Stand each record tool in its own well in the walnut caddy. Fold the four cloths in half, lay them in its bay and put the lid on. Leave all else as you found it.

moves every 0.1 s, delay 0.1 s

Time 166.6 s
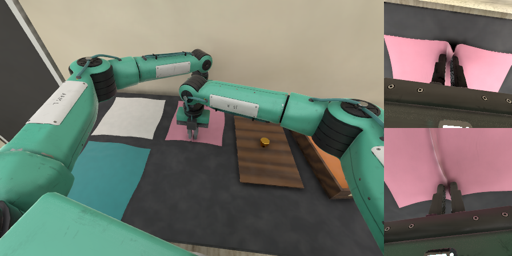C547 R504629358500600500599500484010e580562307 L509628406500600500599500484009e436561351 E520546

hold
R500501499500500500496 L500501499500500500497
L500501499500500500497
R501501499500500500497 L500501499500500500497
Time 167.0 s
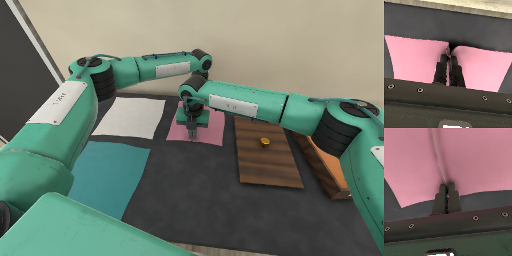C547 R504629358500600500599500484003e580562307 L509628406500600500599500484006e436561351 E520546

hold
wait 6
R501500499 L498502500
R501498499 L498500500
R501494499 L499496500
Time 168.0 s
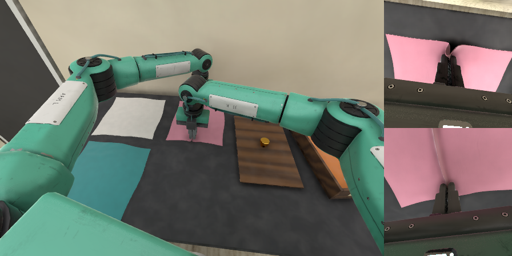C547 R504629358500600500599500484002e580562307 L509628406501600500599499484003e436561351 E520546

R501490499 L499492500
R500485498 L500486499
R500482498 L500482498
R501479498 L500479498
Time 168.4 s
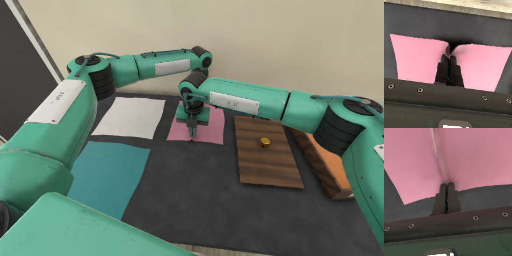C547 R504625358500600500599500484002e580560306 L509625406500600500599500484002e435559350 E520546

R501477499 L500477498
R500473499e499493500 L501473499e503487500
R500471499e499487500 L501471498e504485500
R501470499 L501469498
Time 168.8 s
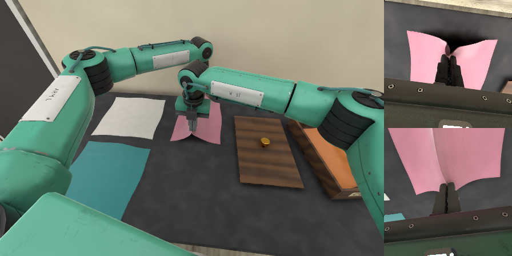C547 R504616358500600500599500484002e581556306 L509616406500600500599500484002e434555350 E520546

R501470499 L500470498
R500470499 L500469499
R500469499 L500470499
R501469498 L501469498
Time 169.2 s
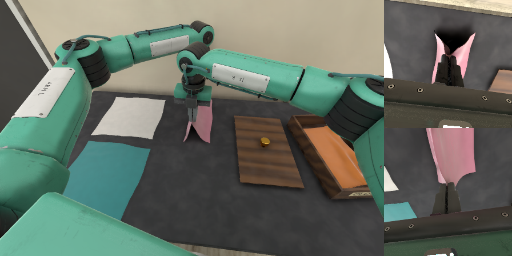C547 R504604358500600500599500484002e581549306 L508603406501600500599499484002e434549350 E520546

R501471498 L500471498
R501473499 L501472499e506487499
R500475499 L500475498e506486499
R500478499 L500478498
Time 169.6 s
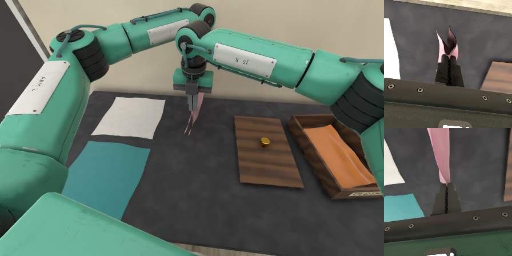C547 R504592358500600500599500484002e580542305 L508592406501600500599499484002e435544350 E520546

R501481499 L500482498
R501485499 L501485499
R500488499 L501488499
R500492498 L500491499
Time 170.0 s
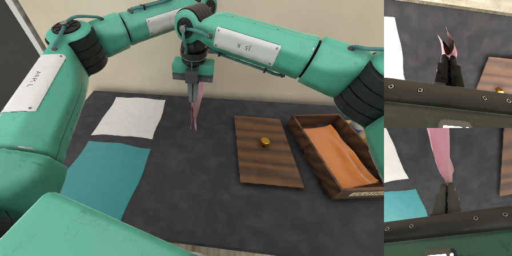C547 R504584358500600500599500484002e579538305 L508584406501600500599499484002e436539349 E520546

R500495498 L500494498
hold
R501498499
hold
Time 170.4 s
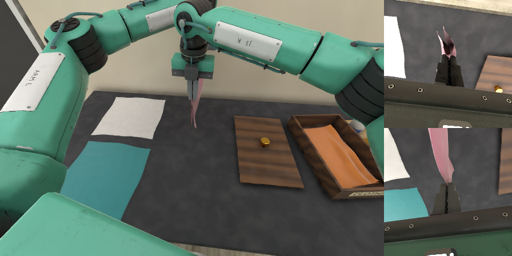C547 R504582358500600500599500484002e579537305 L508582406501600500599499484002e436538349 E520546

hold
hold
hold
hold
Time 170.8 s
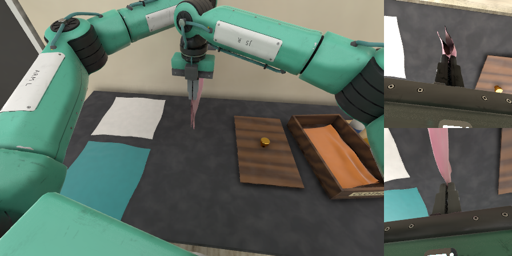C547 R504581358500600500599500484002e579537305 L508582406500600500599499484002e436538349 E520546

hold
hold
hold
hold
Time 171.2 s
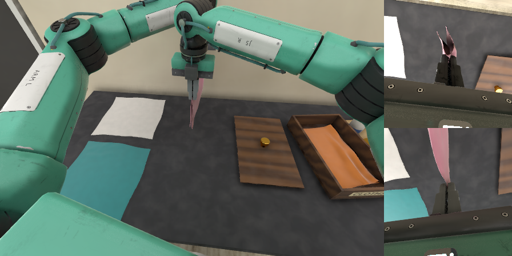C547 R504581358500600500599500484002e579537305 L508582406500600500599499484002e436538349 E520546

hold
hold
hold
hold
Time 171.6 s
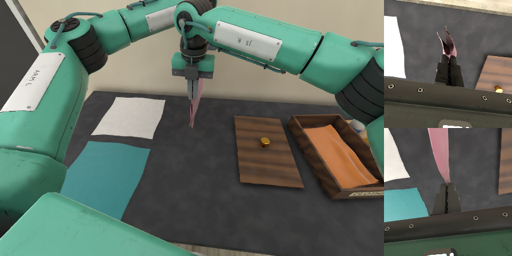C547 R504581358500600500599500484002e579537305 L508582406500600500599500484002e436538349 E520546

hold
hold
B501494500
B504484500
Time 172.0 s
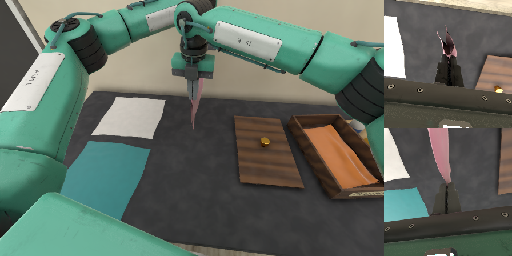C547 R504581358500600500599500484002e579537305 L508582406500600500599499484002e436538349 E520546

L503498498 B507472500
B509461500
B511451499
B513443499
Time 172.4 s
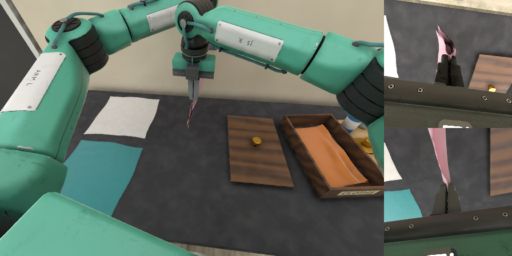C547 R505581358501600500599499484002e583537304 L509582406501600500599499484002e440538348 E520546

B514438499
B515434500
B515434500
B515436499
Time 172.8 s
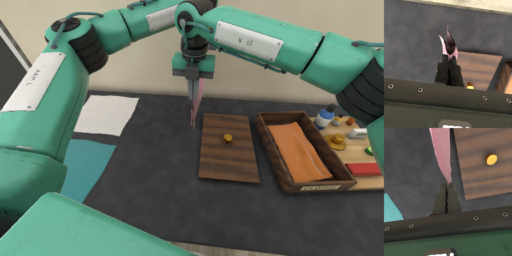C547 R504581358500600500599500484002e579537305 L509581406500600500599500484002e436538349 E520546

L499499499 B514440499
B512447499
B510456500
B507466500
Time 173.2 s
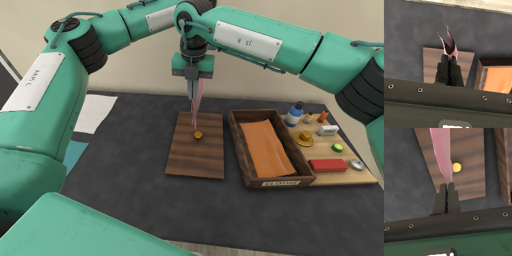C547 R504581358500600500599500484002e578537305 L508582406500600500599500484002e435538349 E520546

B505478500
B502490499
hold
hold
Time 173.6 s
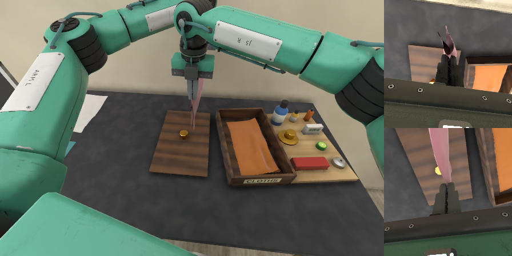C547 R503581358500600500599500484002e578537305 L508581406500600500599500484002e435538349 E520546

hold
hold
hold
hold
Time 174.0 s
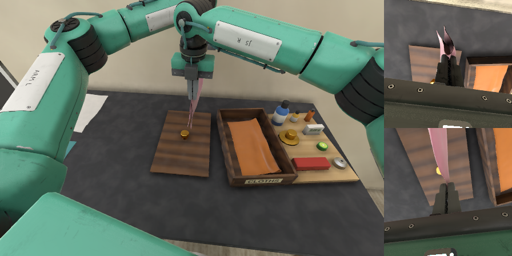C547 R504581358501600500599499484002e579537305 L508582406501600500599499484002e436538349 E520546

hold
hold
hold
hold
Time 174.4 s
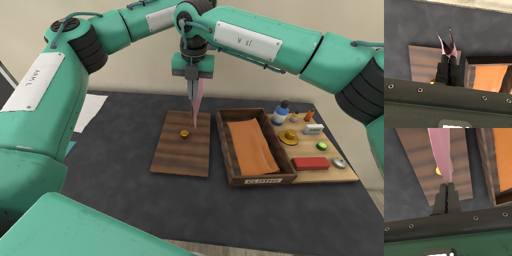C547 R504581358500600500599500484002e579537305 L508582406500600500599500484002e436538349 E520546

hold
hold
hold
hold
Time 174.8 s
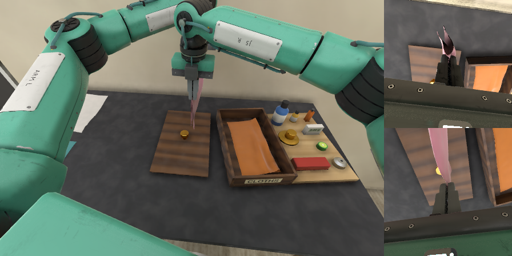C547 R504581358500600500599500484002e579537305 L508582406500600500599500484002e436538349 E520546

R503499497 L502499496
R505499494500499501500 L504499494
R509499489 L506499490500499501500
R513499485500498500500 L509498486500498501500
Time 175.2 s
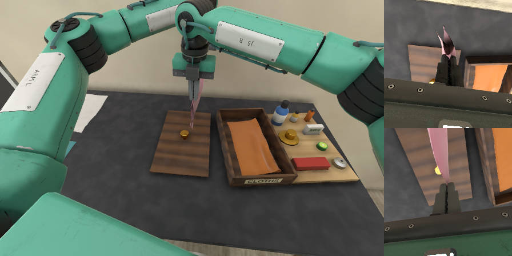C547 R505581357500600500599500485002e580537304 L509582405500600500599499484002e436538349 E520546

R518499481500497500500 L513498481500497500500
R521499477500496500500 L516499476500497499500
R525499472500496500500 L518499472500496500500
R528499468500496500500 L520499469500495500500
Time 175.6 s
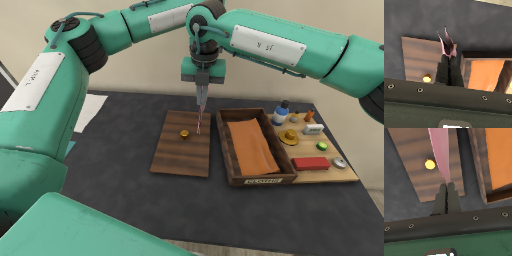C547 R511582350500600500599500488002e590537302 L514582398500600500599500488002e436538349 E520546

R530498467500495500500 L521499468500495500500e507497500
R529499468499495500500 L521499468500495500500e509497500
R527499470499495500500 L519498470500495500500e509498500
R525499473499496500500 L517499473499496500500e509499500
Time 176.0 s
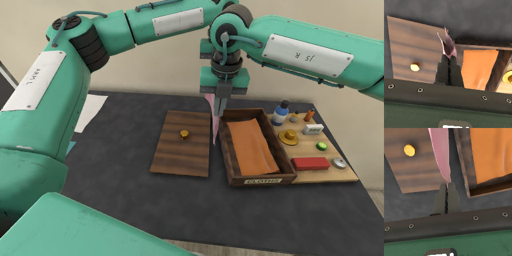C547 R523582338500600501600500495002e605538297 L522582386500600501600500495002e438537349 E520546

R522499476500496500500 L515499476499497499500
R519499479500497500500 L514500478500497500500
R516499482500497500500 L512500481500497500500
R514499484 L510499484500497500500
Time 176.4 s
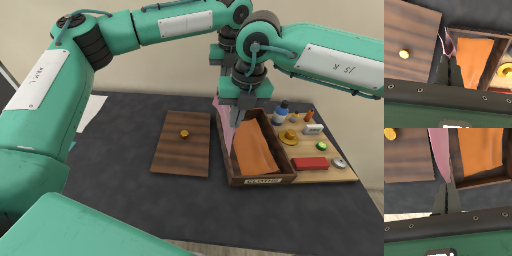C547 R532582328500600501600500501002e616539291 L528582376500600500600500500002e441536349 E520546

R511499487499498500500 L507499487
R509499490 L506499490500499500500
R506499493500499499500 L504499493500499500500
R503500495 L503499495
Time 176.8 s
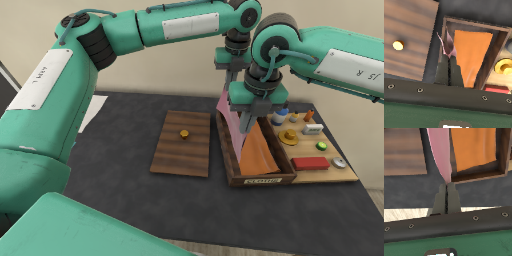C547 R537582323499600500600501503002e621540287 L532582371500600500600500503002e443536349 E520546

R501501497500499500500 L501500497
R500503498 L500503498
R500507499 L499507499
R500511499 L499510499
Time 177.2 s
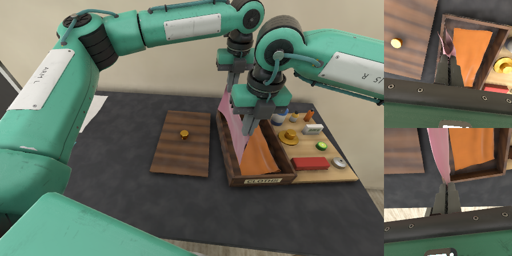C547 R538582322500600500600500504002e622540286 L533582370500600500600500504002e444536349 E520546

R500514499 L499514500
R500516499 L500517499
R500518500 L501519499e501508501
R502519499e503509499 L502518499e503507501
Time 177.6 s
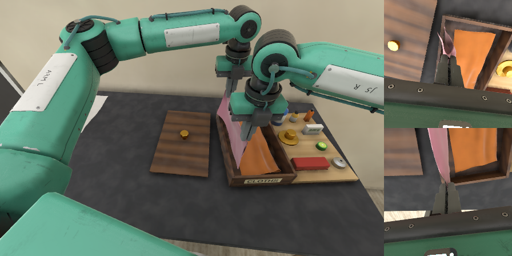C547 R538588321500600500600500504002e623544287 L533588370499600500600501504002e443539350 E520546

R507516499 L507515499
R512512500 L512512499
R516511500 L516511499
R518510500 L517510500
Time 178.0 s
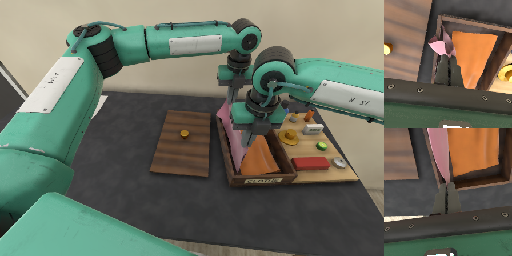C547 R541595322500600500600500504002e625547285 L536595370500600500600500504002e446542350 E520546

R517511499 L517511499
R515512500 L515512500
R514513500 L514513500
R514514500 L514514500
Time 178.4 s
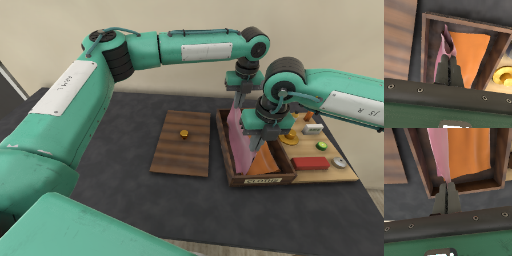C547 R548600322500600500600500504002e630550281 L542600370499600500600501504002e452545350 E520546

R513515500 L514514499
R513514500 L514514499
R514514499 L513514499e514507498
R514514499501500500500 L513514500e516508498
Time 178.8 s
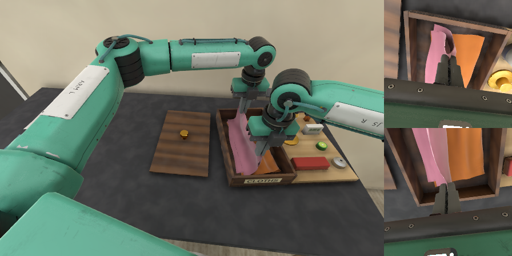C547 R553606322500600500600500504002e634554277 L548606370499600500600501504002e459548350 E520546

R514514500 L514514500e515508497
R513514500 L514514499
R513514501 L513514499
R513513500 L513513500
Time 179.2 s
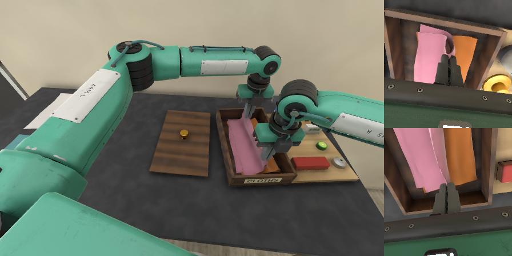C547 R559613322500600500600500504002e638557273 L554613371499600500600501504002e465551349 E520546

R512512500 L511512500
R510511500 L510511500
R508510500 L509510499
R508508500 L508508499
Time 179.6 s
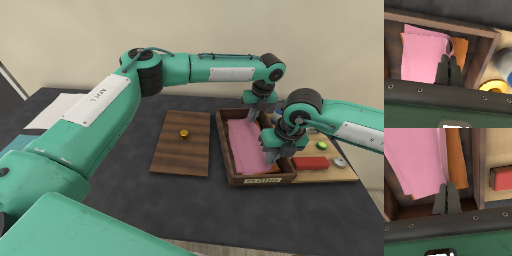C547 R565618323500600500600500504002e641560270 L559618371499600500600501504002e470554348 E520546

R506506500 L506506499
R504504499 L504504500
R502503499 L502503500
R501502499 L501501499
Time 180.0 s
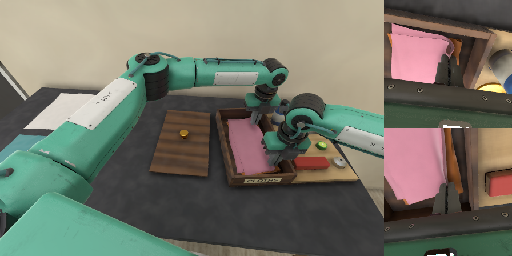C547 R568621323500600500600500504002e642562268 L562621371499600500600501504002e474556347 E520546

L500500499
hold
R499499500
hold
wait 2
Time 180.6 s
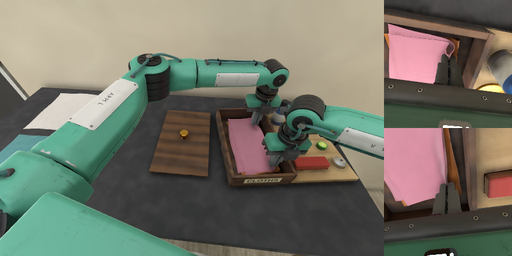C547 R568622323500600500600500504002e642562267 L563622371499600500600501504002e474557347 E520546

L498499500
R497499500 L497499500
L497499500
hold
hold
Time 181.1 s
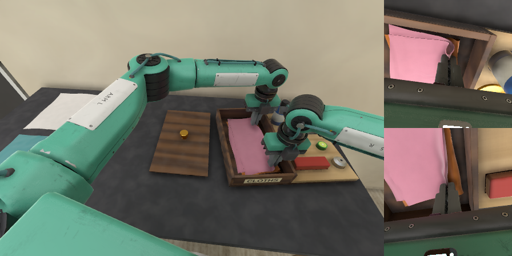C547 R568622323500600500600500504002e642562268 L563622371499600500600501504002e474557347 E520546

hold
R499499499500500500516 L499499499500500499516
hold
hold
hold
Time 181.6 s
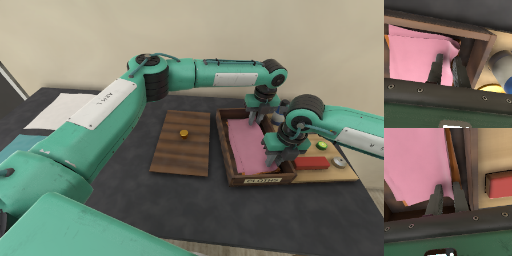C547 R568622323500600500600500504018e642562268 L562622371500600500600500504018e473557347 E520546

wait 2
R499497499 L499497500
R499494499 L499494500
R499489498e499493501 L499489500
R499485498e500490501 L499485500
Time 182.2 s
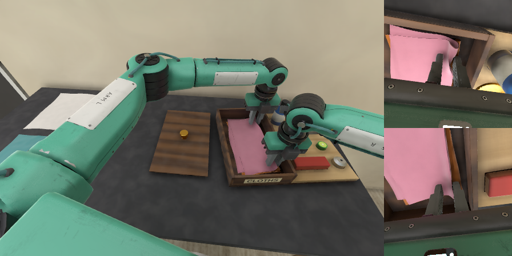C547 R568621323499600500600501504018e642562268 L563621371500600500600500504018e473557347 E520546

R500479499 L499479500e502489499
R500476499 L498476500
R499468499 L498468500
R496469497500500499503 L496469498500500500503
